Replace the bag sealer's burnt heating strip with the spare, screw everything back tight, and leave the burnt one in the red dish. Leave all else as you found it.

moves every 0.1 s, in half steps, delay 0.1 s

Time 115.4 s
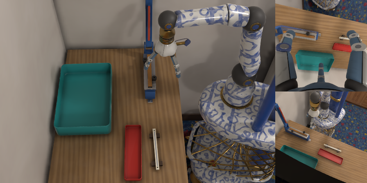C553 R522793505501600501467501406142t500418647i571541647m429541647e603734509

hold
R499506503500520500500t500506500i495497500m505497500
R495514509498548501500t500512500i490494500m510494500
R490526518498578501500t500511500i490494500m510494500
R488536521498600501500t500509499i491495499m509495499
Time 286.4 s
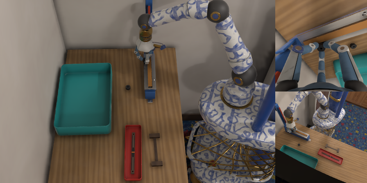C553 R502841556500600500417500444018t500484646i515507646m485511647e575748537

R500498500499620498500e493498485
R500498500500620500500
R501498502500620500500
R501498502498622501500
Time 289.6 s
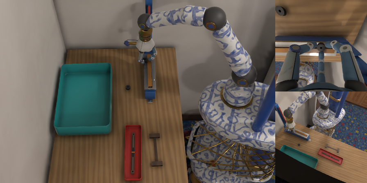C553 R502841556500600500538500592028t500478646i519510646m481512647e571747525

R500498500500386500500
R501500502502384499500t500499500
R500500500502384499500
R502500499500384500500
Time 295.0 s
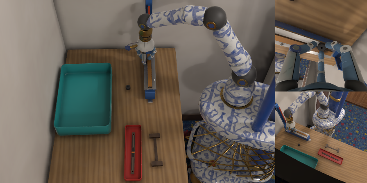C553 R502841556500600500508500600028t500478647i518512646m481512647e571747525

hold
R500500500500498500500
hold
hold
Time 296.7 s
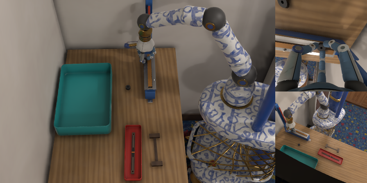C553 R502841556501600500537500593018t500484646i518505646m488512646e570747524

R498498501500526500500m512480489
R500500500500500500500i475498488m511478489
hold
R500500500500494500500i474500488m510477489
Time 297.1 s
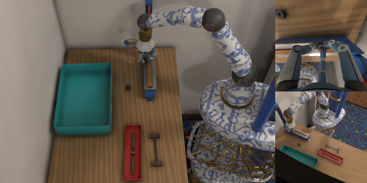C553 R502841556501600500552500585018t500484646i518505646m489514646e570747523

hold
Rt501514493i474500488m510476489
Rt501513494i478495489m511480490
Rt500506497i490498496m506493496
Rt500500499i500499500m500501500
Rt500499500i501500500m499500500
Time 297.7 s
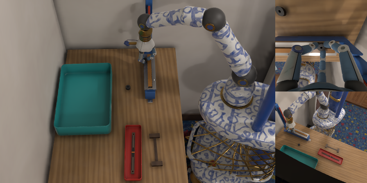C553 R502841556500600500549500587019t500483646i517506646m489513646e570747523

Rt500498500i501501500m498500500
R500496500t500498500i501501500m497500500
R500490500t500497500i503502500m496500500
R500482500t500492500i506506500m489502500
R500478500i505506499m491500500
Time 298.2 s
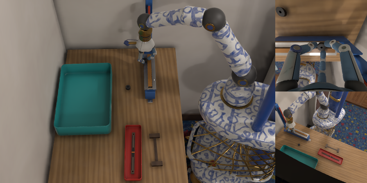C553 R502840556501600500550500587025t500480646i520508647m486515646e570747523

R498476496500478500500m493499500
R493474490500448500500i501502500
R484480479500418500500
R475488465500398500500
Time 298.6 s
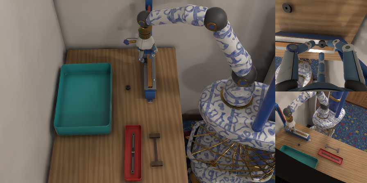C553 R502836555500600500541500591038t500473646i524513646m477515646e571746523

R469498457501388502500
R468506453500386500500
R466512454500386500500
R467518456500386500500
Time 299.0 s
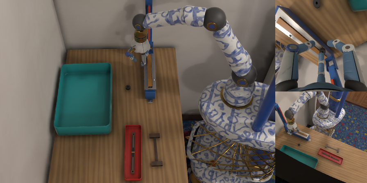C553 R496834547500600500460500592039t500473646i524514647m477514646e570747524

R469520457500386500500
R469520457500386500500
R469522457500386500500
R470526459499386503500
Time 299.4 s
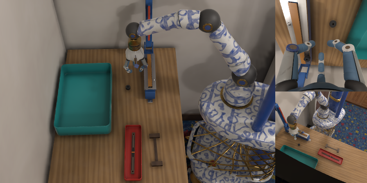C553 R489838538501600500405501532039t500473646i524514647m477514646e565751526

R471530461499386503500
R474532463500386500500
R476534467500386500500
R481534473501386502500
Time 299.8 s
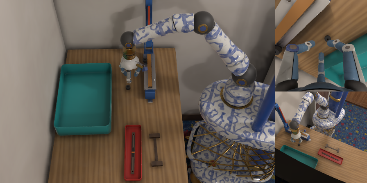C553 R483844530501600500412501452039t500473646i524514647m477514646e559756528

R488530483501396502500
R493524490500412500500
R498516496500444500500
R500506500500476500500
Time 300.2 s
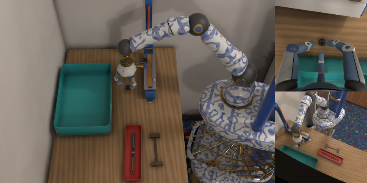C553 R480851525501600500468500405039t500473646i524514647m477514646e556761531

hold
hold
R502506499i499500500m500499500e502502508
R504514498t500501500i497499499m502498499
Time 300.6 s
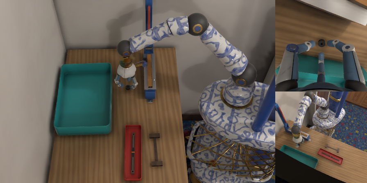C553 R479852525501600500478500402039t500473646i524514647m477514646e555761532

R503520501t500506498i491495497m508495497
R502520499t500501500i498499500m501499500
R500518500499500503500t500505499i493496498m507496498
R500514500t500499502i503502502m497502502
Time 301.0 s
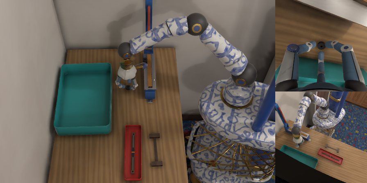C553 R480855525501600500478500402030t500476645i519511645m481511645e555762533

R500506500500500500500t500499501
hold
Rt500499500
hold
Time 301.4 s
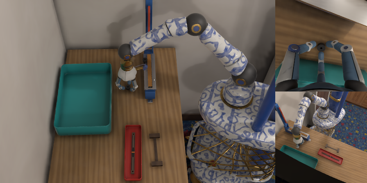C553 R480857525500600500478500402033t500475647i521512647m479512647e554763533

Rt500503500i497498500m502498500
Rt500505500i495497500m504497500
Rt500505500m505497500
Rt500505500i495497500m505498500
Rt500505500i495497500m505498500
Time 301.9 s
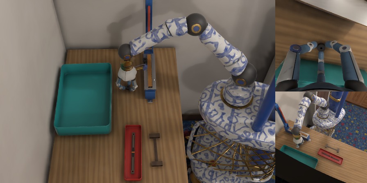C553 R480857525500600500478500402026t500479647i518510647m481510647e554763533

Rt500505500i495497500m505497500
Rt500502499i496497498m504498498
R500496500t500506496i490494494m509495494
R500492500t500510495i486492491m514492492
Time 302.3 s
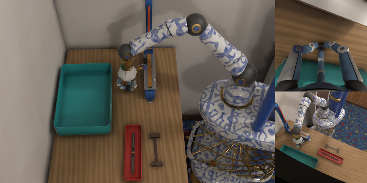C553 R480857525500600500478500402020t500482647i516509648m484509648e554763533

R500484500t500511495i485492492
R500476500500496500500
R504464500500474500500
R512454501500446500500i486492492
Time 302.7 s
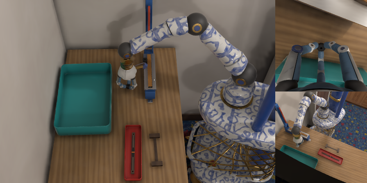C553 R480855525500600500478500402018t500483646i515508647m485508646e555762533

R525442502500422500500
R544434504500408500500
R562438505500402500500
R574448503500400500500
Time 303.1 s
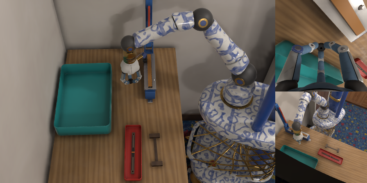C553 R485843525500600500529500404018t500483646i515508647m485508646e562756536

R583462504500400500500
R586474505500400500500
R581492505502400499500
R570506503502402499500
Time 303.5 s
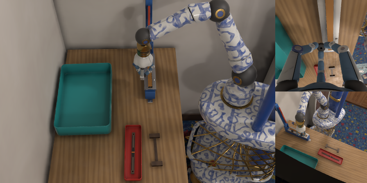C553 R501834526499600500585501447018t500483646i515508647m485508646e578747538

R549520502501414497500e531502534
R528524503499430498500e510524559
R510518502499458498500e500524548
hold
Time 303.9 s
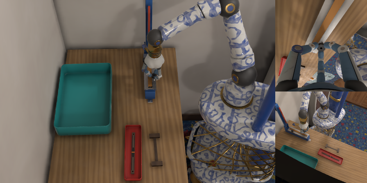C553 R512836526500600501600500501018t500483646i515508647m485508646e586746544

hold
hold
Rm513495493
R502502499
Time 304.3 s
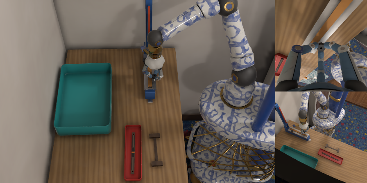C553 R512838527500600500599500513018t500483646i515508647m485508646e586747547

R502504499e500506513
R502504499e498510519
R500506500e498512519
R500506500e496510515
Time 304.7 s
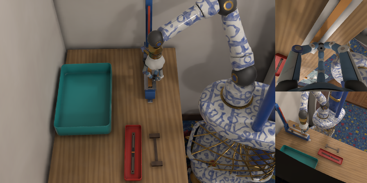C553 R513839526500600500599500513018t500483646i515508647m485509646e586748549

R500506500e497510517
R500500500e501498497
hold
hold
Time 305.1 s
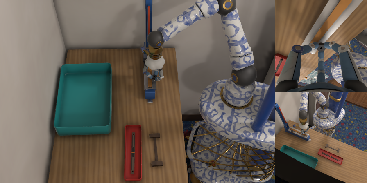C553 R513839526500600500599500513018t500483646i515509647m485509646e585750551

hold
hold
hold
R500498500
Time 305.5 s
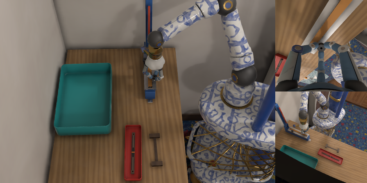C553 R513839526500600500599500513018t500483646i515509647m485509646e585749550

Re500508513
R498498501m512494495
R496500502e496512515
R497502499
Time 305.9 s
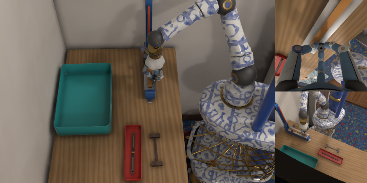C553 R512839527500600500599500513018t500483646i515509647m485509646e585750552

R499504498
hold
R500502500
hold
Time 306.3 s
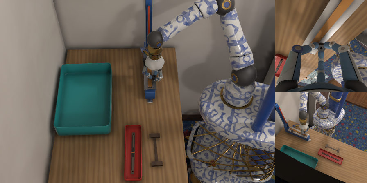C553 R512839526500600500599500513018t500483646i515509647m485509646e585751553

hold
hold
R500504500
R500508500
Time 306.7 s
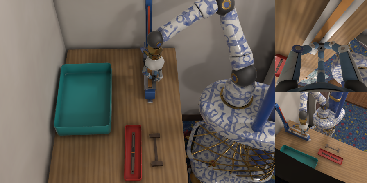C553 R512840526500600500599500513018t500483646i515509647m485509646e585751553

hold
R500500500
hold
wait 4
R500500500498548501500
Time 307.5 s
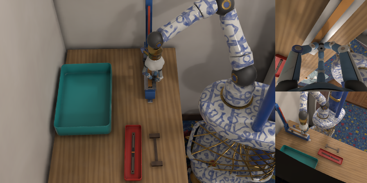C553 R512840526500600500599500513018t500483646i515509646m485509646e584752553

R500500500498596501500t500512494i482489489m517492491
R500500500500618500500t500513493i481489488m518491490
R500500500499618498500
R500500500499620498500
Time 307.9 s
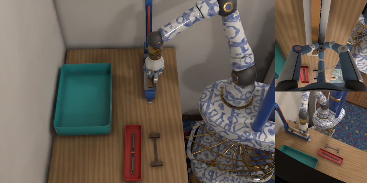C553 R512840526500600500592500460018t500483646i515508646m486509646e585747546

R500500500500620500500
R500500500500618500500
R500500500500618500500
R500500500500620500500
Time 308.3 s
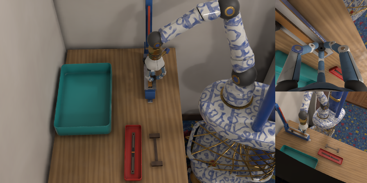C553 R512840526500600500519500402018t500483646i515508646m486509646e585743537

R500500500500620500500
R500500500498620501500
R500500500497620499500
R499500498499620498500
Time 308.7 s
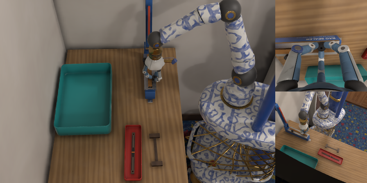C553 R513840527500600500438500422018t500483646i516508646m486509646e585741530

R499500498500620500500e498498486
R499500498500618500500t500514493i479491488m516491491
R498500501500618500500
R498500501500620500500
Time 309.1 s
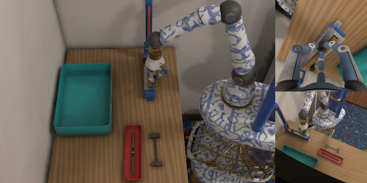C553 R513840526500600500400500496018t500483646i515508646m485508646e585741527

R498500501498620501500
R498500501498620501500
R498500501500620500500
R498500501500620500500
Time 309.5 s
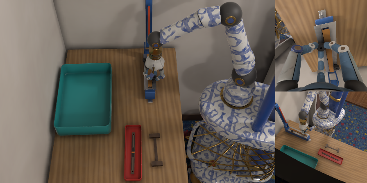C553 R513840526500600500432500574018t500483646i515508646m485508646e585740523

R498500501500620500500
R498500501498618501500
R498500501500620500500
R498500501500620500500i481489489m518492490
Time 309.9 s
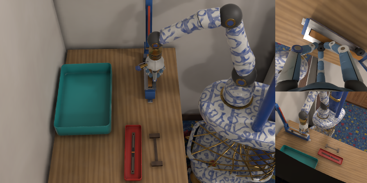C553 R513840526500600500501500600018t500483646i514509646m485508646e584740520

R498500501500618500500
R499500503498618501500
R499500503498614501500
R499500503500590500500
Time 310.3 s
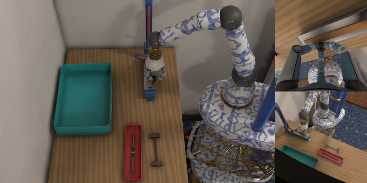C553 R513840526500600500583501556018t500483646i515508646m485508646e584739517

R501500502500562500500
R501500502500548500500
R501500502499544498500e498500505
R501500502499542498500e496500495
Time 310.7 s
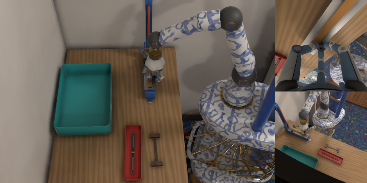C553 R513840526500600500599500513018t500483646i515508646m485508646e584739516

R499500503500532500500e495500480
R501500502500516500500
hold
hold
